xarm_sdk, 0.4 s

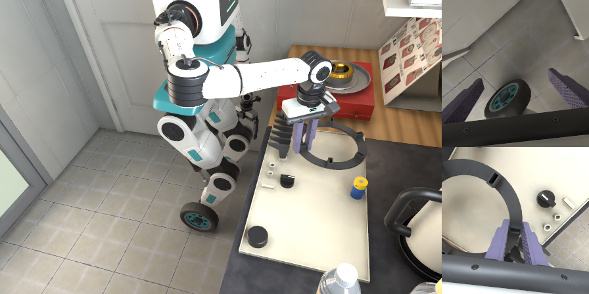R 444 -336 863, -1 0 -100, -85 -53 1, 25. L 100 319 288, -2 -6 -100, 88 -48 1, 128. Base. Camera 463 -1016 1512, -27 67 -69, 95 30 -8
right.set_servo_cartesian([444.5, -336.4, 863.4, 179.3, 0.1, -57.9])
right.set_gripper_position(165)
left.set_servo_cartesian([100.2, 318.6, 288.1, 179.6, 3.7, 61.6])
left.set_gripper_position(850)
base.move(0.0, 0.0, 0.0)

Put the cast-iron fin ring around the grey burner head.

right.set_servo_cartesian([464.8, -263.9, 919.3, 180.0, -0.2, -43.7])
right.set_gripper_position(0)
left.set_servo_cartesian([100.2, 318.5, 288.0, 179.6, 3.7, 61.6])
